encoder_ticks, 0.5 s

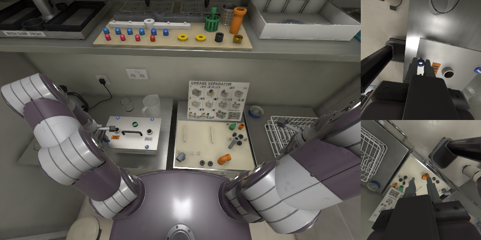R joints 54 -8 25 122 0 42 77, 217 -398 359, 0 0 -100, -75 66 0, 31. L joints 42 25 32 102 1 20 48, 321 418 195, 1 0 -100, 100 0 1, 21. Torso joints 938. Base. Camera 12 3 901, 55 2 -83, 3 -100 0
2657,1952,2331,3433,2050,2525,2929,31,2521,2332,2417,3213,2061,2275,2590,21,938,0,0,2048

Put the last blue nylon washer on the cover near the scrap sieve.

2657,1952,2331,3433,2050,2525,2930,31,2522,2346,2424,3206,2062,2261,2587,0,938,0,0,2048
